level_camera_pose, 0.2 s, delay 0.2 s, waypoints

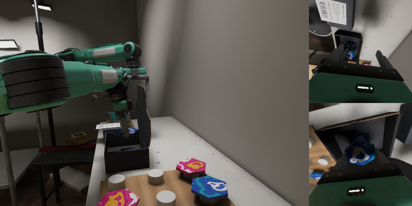R -122 233 742, 14 99 4, -22 -1 98, 85. L -93 118 911, 4 98 -20, 98 0 22, 104. Base. Camera 345, -1 17 99, 100 3 0
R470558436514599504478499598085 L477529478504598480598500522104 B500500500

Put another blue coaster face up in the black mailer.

R470560436514599504478499598075 L477530478504598480597501523104
